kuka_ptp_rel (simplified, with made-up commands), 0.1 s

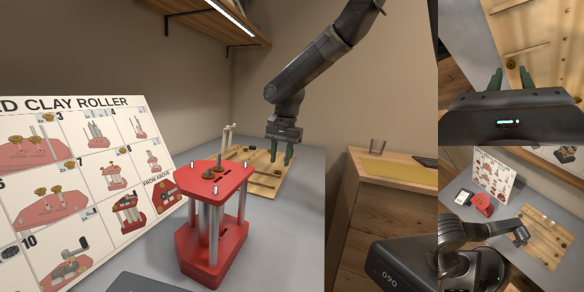R joints 62 37 93 0 50 -104, 219 -443 61, 0 0 -100, 66 -75 0, 38. Torso joints 424. Base. Camera 561 150 291, -20 -94 -28, -98 19 4

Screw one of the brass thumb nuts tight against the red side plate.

PTP_REL {A1 0.03, A2 0.07, A3 0.02, A4 0.00, A5 -0.09, A6 -0.03}
